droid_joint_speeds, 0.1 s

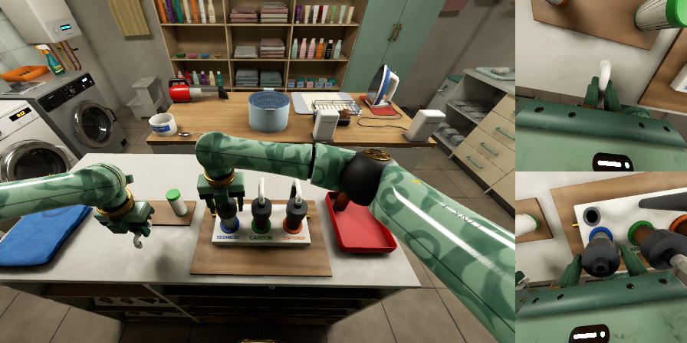R joints 80 -6 -89 71 110 -107 -74, 437 91 131, 0 0 -100, 9 -100 0, 68. L joints 82 67 -102 115 99 -84 74, 383 328 86, 1 0 -100, -1 -100 0, 11. Torso joints 411. Base. Head 0 45. Camera 124 1 590, 71 0 -71, 1 -100 0

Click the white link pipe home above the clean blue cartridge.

[-0.18, -0.01, 0.24, 0.01, -0.12, -0.25, -2.16, 0.38, 0.51, 0.22, 0.19, 0.29, 0.72, -0.68, 0.22, 1.00, 0.000, 0.000, 0.000, 0.00, 0.00, 0.00]
